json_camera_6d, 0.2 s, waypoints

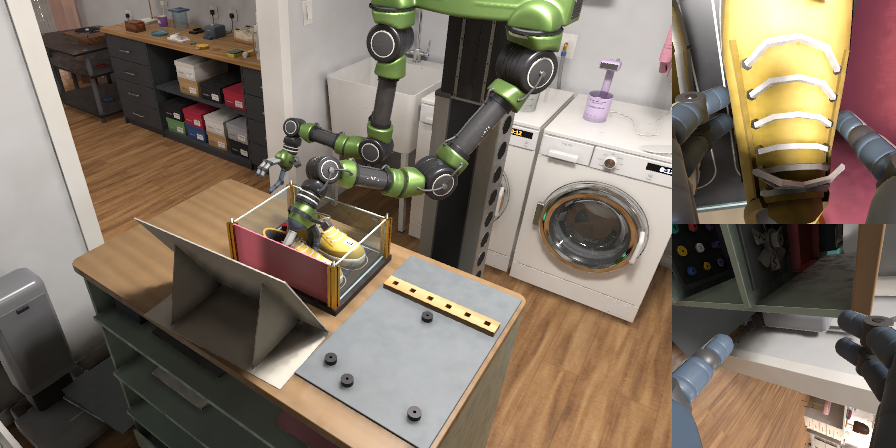R -263 -163 1955, -58 75 -32, -30 -56 -77, 80, tips 0 -49 146, 12 48 147, -12 48 147. L -96 82 1361, -10 89 44, -59 30 -75, 79, tips 0 48 145, 12 -48 147, -12 -48 147. Base. Camera 1748, 0 -83 -55
{"right": {"position": [-0.263, -0.163, 1.955], "rotation": [0.758, 0.347, -0.553, -0.305, -0.561, -0.769], "gripper": 0.080, "thumb": [0.000, -0.049, 0.146], "index": [0.012, 0.048, 0.147], "middle": [-0.012, 0.048, 0.147]}, "left": {"position": [-0.096, 0.082, 1.361], "rotation": [0.800, 0.335, -0.499, -0.592, 0.302, -0.747], "gripper": 0.079, "thumb": [0.000, 0.048, 0.145], "index": [0.012, -0.048, 0.147], "middle": [-0.012, -0.048, 0.147]}, "base": [0.000, 0.000, 0.000]}

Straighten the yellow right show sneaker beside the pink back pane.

{"right": {"position": [-0.263, -0.163, 1.955], "rotation": [0.757, 0.347, -0.554, -0.306, -0.560, -0.770], "gripper": 0.080, "thumb": [0.000, -0.049, 0.146], "index": [0.012, 0.049, 0.147], "middle": [-0.012, 0.048, 0.147]}, "left": {"position": [-0.096, 0.082, 1.361], "rotation": [0.800, 0.335, -0.498, -0.592, 0.301, -0.748], "gripper": 0.058, "thumb": [0.000, 0.036, 0.145], "index": [0.012, -0.037, 0.147], "middle": [-0.012, -0.037, 0.147]}, "base": [0.000, 0.000, 0.000]}
